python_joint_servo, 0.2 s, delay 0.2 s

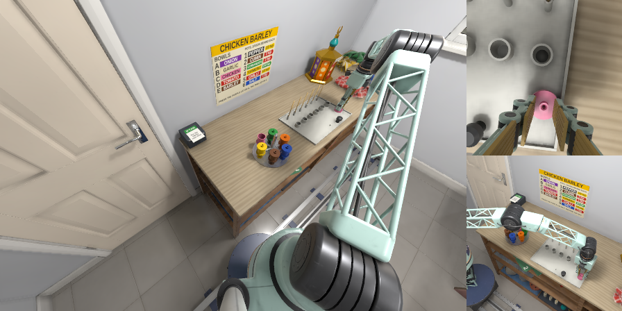R joints 35 70 42 0 68 -69, 918 -615 45, 0 0 -100, 57 -82 0, 32. Torso joints 166. Base. Camera 53 205 735, 58 -4 -82, -7 -100 0
arm.servo_j([0.605, 1.230, 0.726, -0.001, 1.186, -1.207])
arm.gripper.move(0.032)
torso.move(0.166)
base.move(0.000, 0.000, 0.000)

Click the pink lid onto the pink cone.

arm.servo_j([0.605, 1.232, 0.728, -0.001, 1.181, -1.207])
arm.gripper.move(0.007)
